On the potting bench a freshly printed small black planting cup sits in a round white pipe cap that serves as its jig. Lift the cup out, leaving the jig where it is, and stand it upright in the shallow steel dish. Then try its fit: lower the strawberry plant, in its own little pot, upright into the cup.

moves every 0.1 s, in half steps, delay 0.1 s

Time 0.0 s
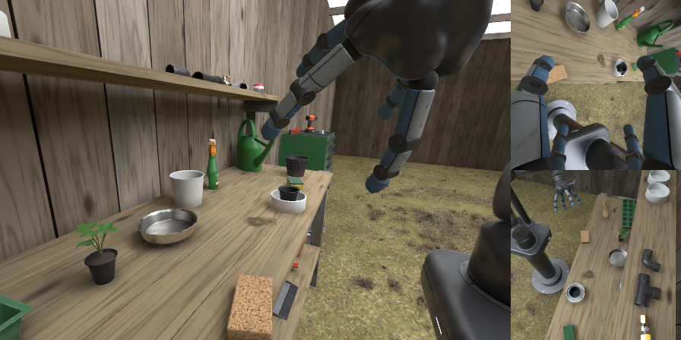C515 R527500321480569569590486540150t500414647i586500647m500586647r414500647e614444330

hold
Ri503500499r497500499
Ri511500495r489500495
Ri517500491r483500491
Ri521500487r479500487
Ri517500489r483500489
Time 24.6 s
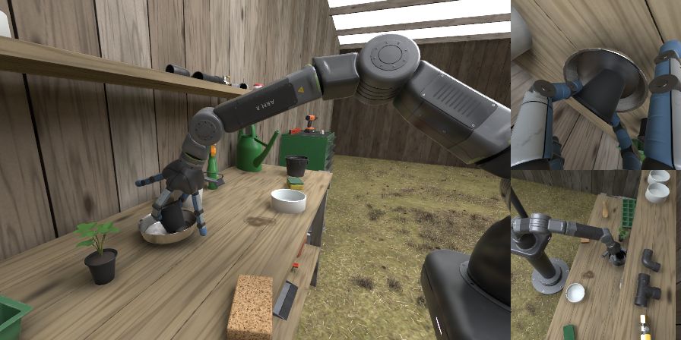C515 R449563390455588515468500405061t500461647i609500634m500538646r391500634e563478372

R517504494
R517508494
R515506495499500498500
R508500498
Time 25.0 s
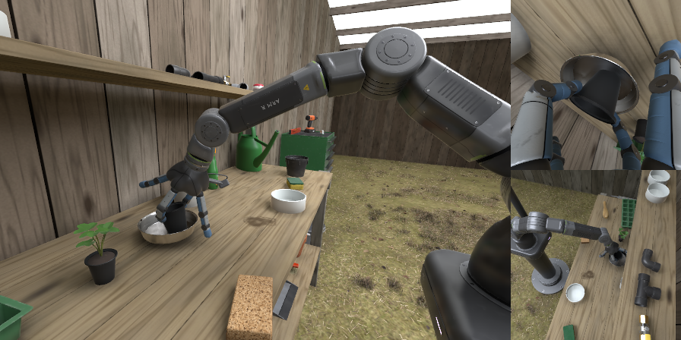C515 R452564389455588515468500405060t500461647i609500634m500538646r391500634e565475371

R495490503498500496500
R483486506498500496500
R473484509497500495500
R472486507
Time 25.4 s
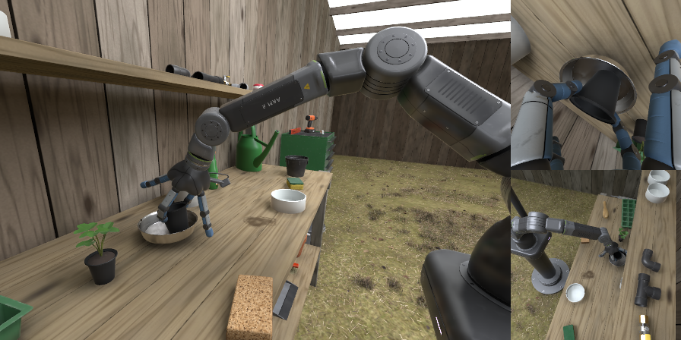C515 R452563389457589515468500405060t500461647i609500634m500538646r391500634e565476372

R476488505
R484492504
hold
hold
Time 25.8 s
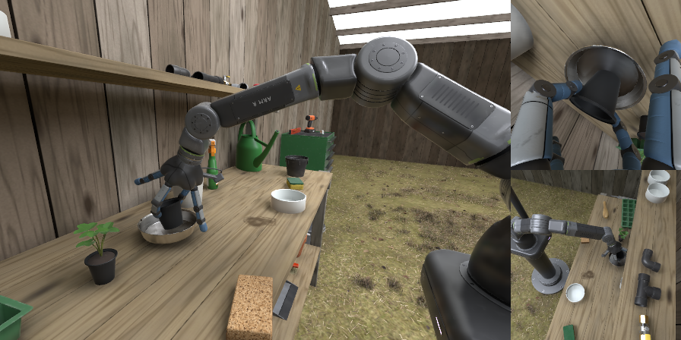C515 R448561390458590514468500405060t500461647i609500634m500538646r391500634e562479372

hold
hold
R493504504
R486510507
R486514507
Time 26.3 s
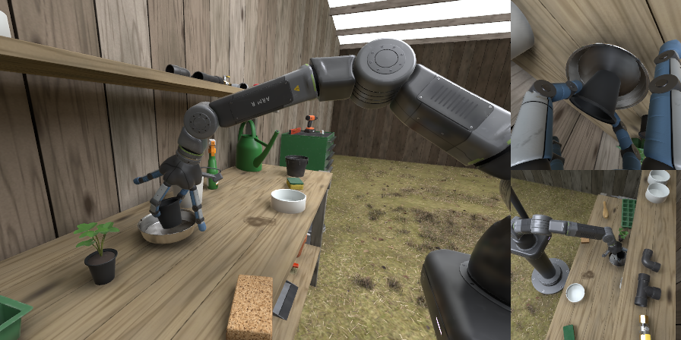C515 R447561390458590514468500405060t500461647i609500634m500538646r391500634e562480372

R489516505
R500512500
R507510496
R512508492
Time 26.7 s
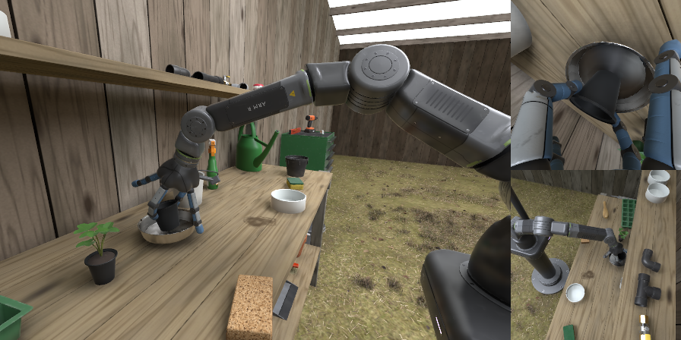C515 R446563391458590514468500405060t500461647i609500634m500538646r391500634e560483372

R513508491
R510506493
hold
hold
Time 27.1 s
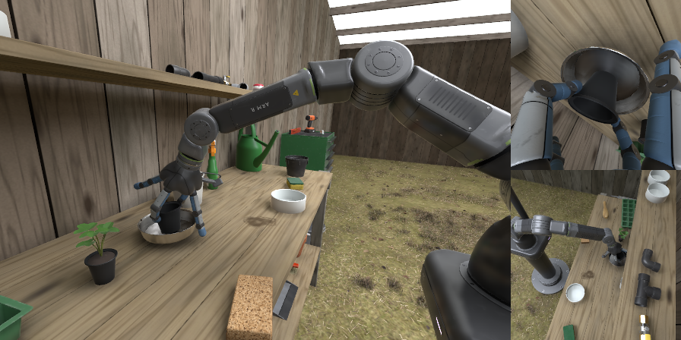C515 R448564390458590514468500405060t500461647i609500634m500538646r391500634e561481372

hold
Rm500499500
Rt500501500i501500499r499500499
Rt500499500i501500500m500501500r499500500
Rt500498500m500501500
Rt500497500i501500499m500502500r499500499
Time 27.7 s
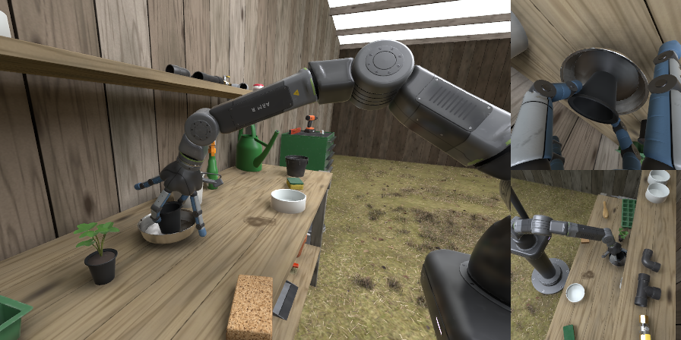C515 R448564390458590514468500405061t500461647i608500635m500538646r392500635e561481372

Rt500497500i500500501m500503500r500500501
Rt500494500i502500498m500507500r498500498
Rt500489500i504500497m500512500r496500497
Ri504500496m500511500r496500496
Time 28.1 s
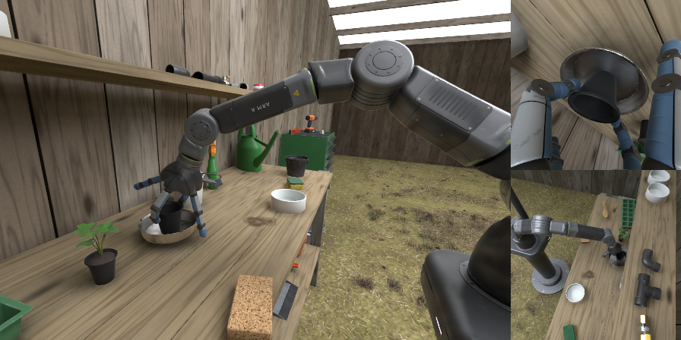C515 R448564390458590514468500405066t500458647i609500634m500540646r391500634e561481372

Ri504500497r496500497
Ri504500496m500504500r496500496
hold
Ri503500497r497500497
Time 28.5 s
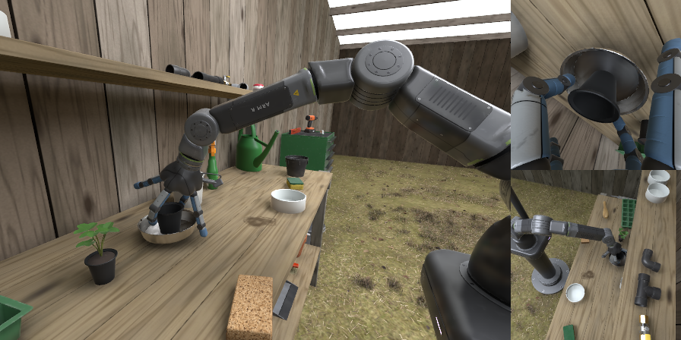C515 R448564390458590514468500405088t500448647i611500632m500552646r389500632e561481372

hold
R500498500
R500484500
R502466499
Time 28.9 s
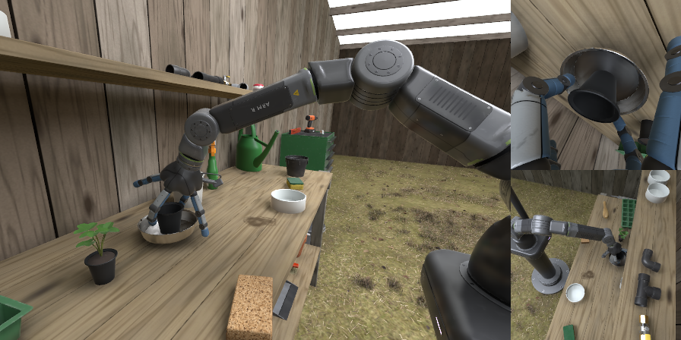C515 R448564390458590514468500405089t500448647i614500629m500552646r386500629e561481372

R510440497
R518420495
R527410491
R533412490
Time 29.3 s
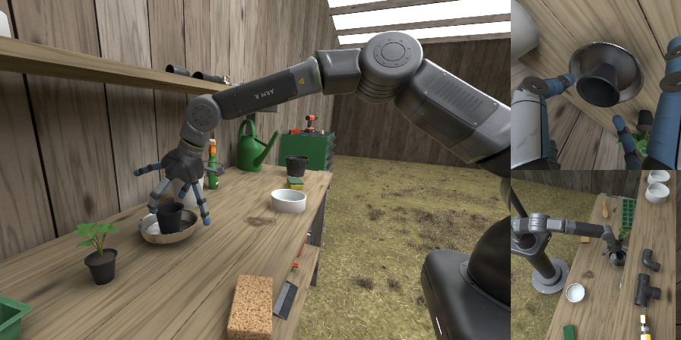C515 R450555389458590514468500405089t500448647i614500629m500552646r386500629e564477372

R532424488
R528440493
R517462494
hold
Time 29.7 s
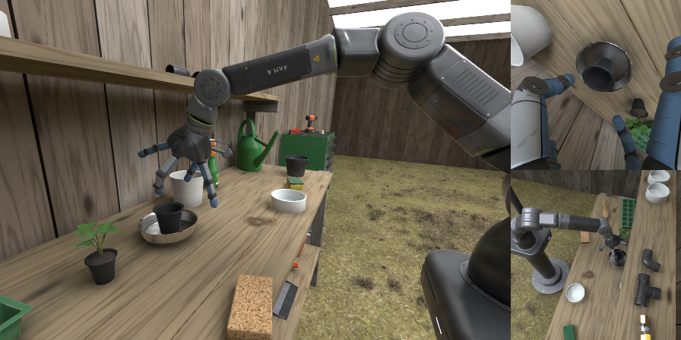C515 R455543388458590514468500405089t500448647i614500629m500552646r386500629e570470370

hold
hold
hold
Rt500498500i499500501m500502501r501500501
Rt500490502i493500506m500510502r507500506
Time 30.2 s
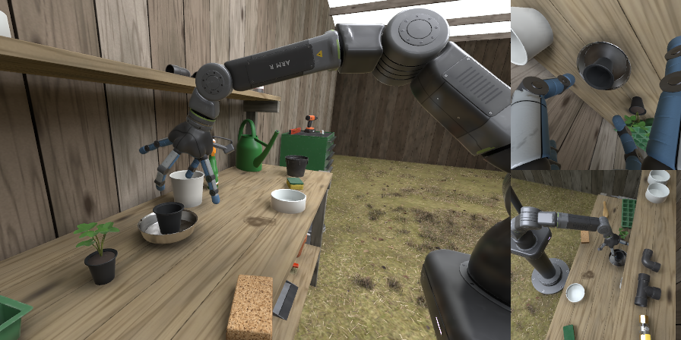C515 R455541387458590514468500405089t500448647i614500629m500553646r386500629e571469369

Rt500479502i483500512m500522502r517500512
Rt500475501i476500515m500526500r524500515
Rt500480499i478500512m500524498r522500512
Rt500488498
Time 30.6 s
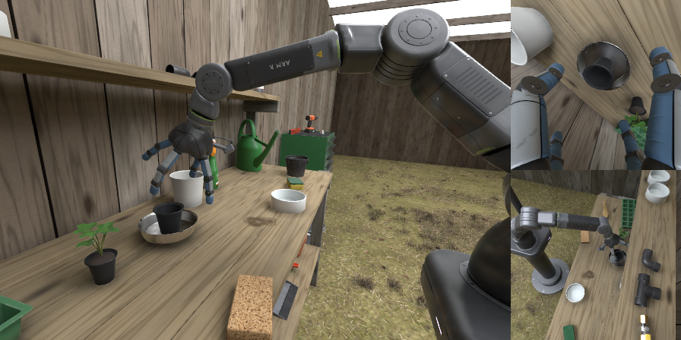C515 R455541387458590514468500405135t500424649i596500642m500576649r404500642e571469369

Rt500491498
hold
Rt500498499
R498498487502496499500t500512500i494500500m500495500r506500500
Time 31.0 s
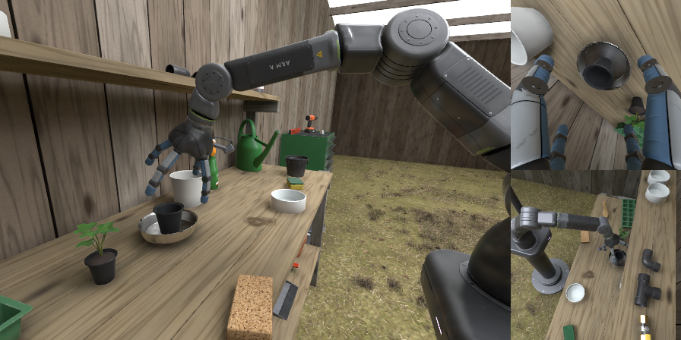C515 R455541387458590514468500405150t500413647i586500646m500586647r414500646e571469369

R493494468506486499500t500513500i489500500m500489500r512500500
R487490448510476497500t500511500i488500500m500489500r512500500
R484488438514466497500t500507500i489500500m500490500r511500500
R485488436514460497500t500506500i489500500m500490500r511500500
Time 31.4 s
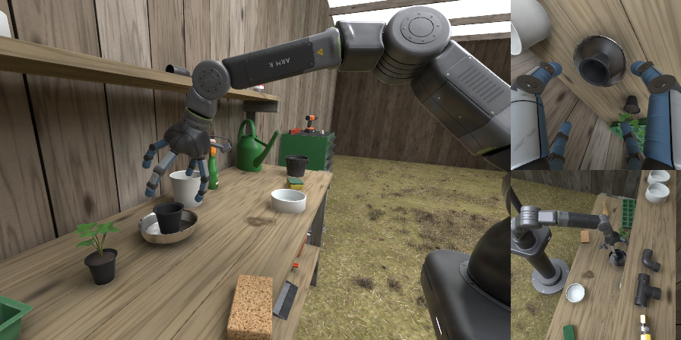C515 R454540382458590513476503403132t500426647i574500647m500575647r426500647e571468368

R486488437517456498500i489500500m500489500r511500500
R486490442517456498500t500505500i489500500m500490500r511500500
R485490445517456498500t500506500i496500500m500497500r504500500
R487492448517456498500t500507500i496500500m500496500r504500500
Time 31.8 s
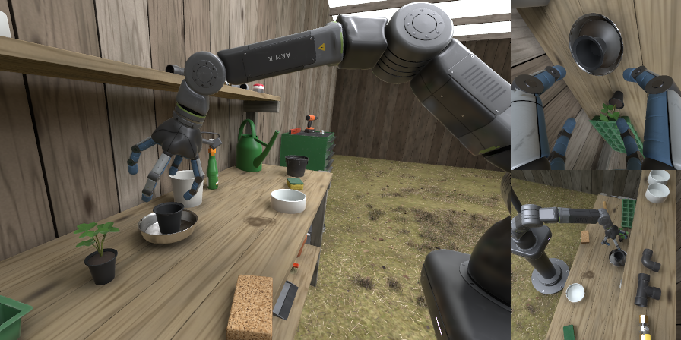C515 R452539373456589512497511401116t500432647i563500647m500564647r437500647e570468366

R486492446515456499500t500499500m500499500
R486492446515456499500t500501500i491500500m500492500r509500500
R484492446517456498500t500501500i499500500m500497500r501500500
R483494444517456498500i499500500m500499500r501500500
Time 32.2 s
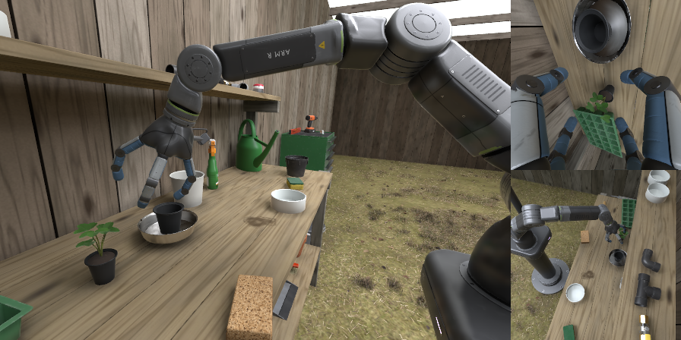C515 R449537363454589508525521405107t500436647i557500647m500559647r443500647e569468366

R482498442517456498500t500506500i496500500m500495500r504500500
R480504438517456498500t500503500i502500500m500501500r498500500
R476512434515458499500
R474518439513466498500
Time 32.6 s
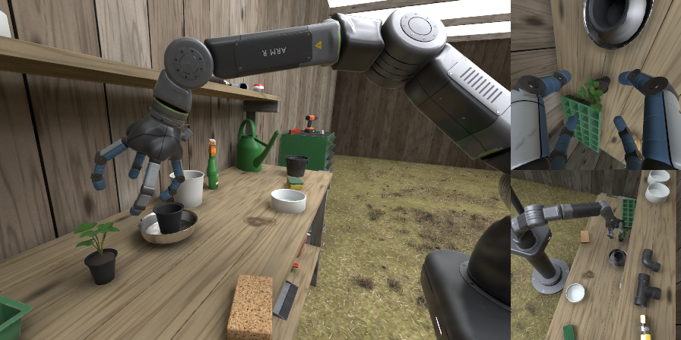C515 R446537354454589505547530417100t500441647i556500647m500557647r444500647e566470364

R475528455
R482528473
R489520488
hold
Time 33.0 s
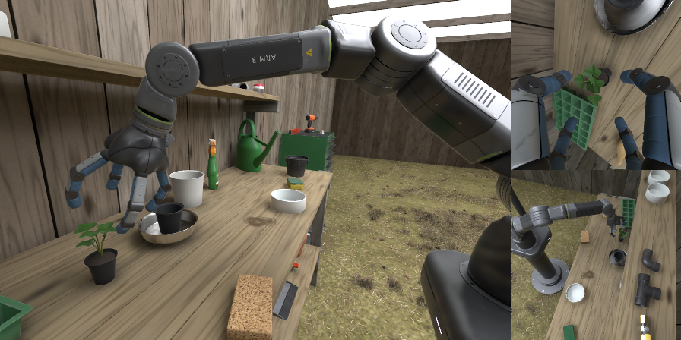C515 R443540347454589504557533424102t500441647i559500647m500559647r441500647e561474362

hold
hold
R491516500
R480536501
R470560502
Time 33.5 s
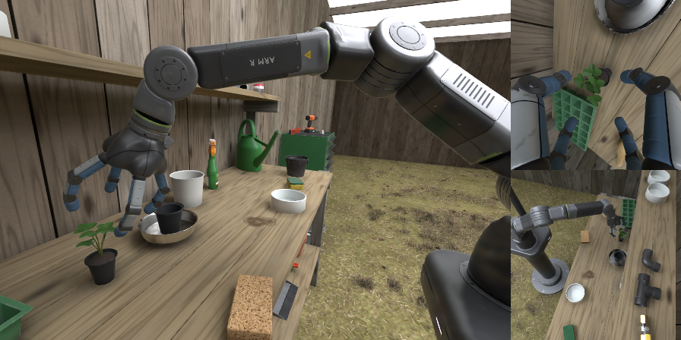C515 R442542346454589504557533425102t500441647i559500647m500559647r441500647e560475362

R462572504
R462576504
R463570503t500502500i498500500m500498500r502500500
R471558504t500504500i495500500m500496500r505500500
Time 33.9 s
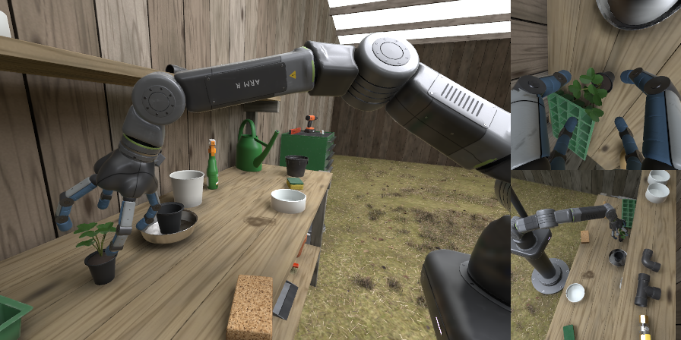C515 R437552347454589504557532424102t500441647i559500647m500559647r441500647e554482361

R479542502
R487526500t500504500i495500500m500496500r505500500
Rt500504500i496500500m500496500r504500500
Rt500504500m500496500
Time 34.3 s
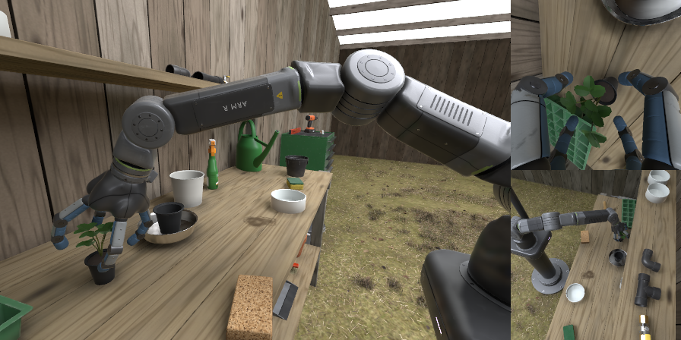C515 R432560347454589504557533424094t500445647i554500647m500555647r446500647e550488360

Rt500502499i496500499m500496499r504500499
Rt500504499i493500499m500493499r508500499
Rt500504500i496500500m500496500r504500500
Rt500509500i492500500m500492500r508500500
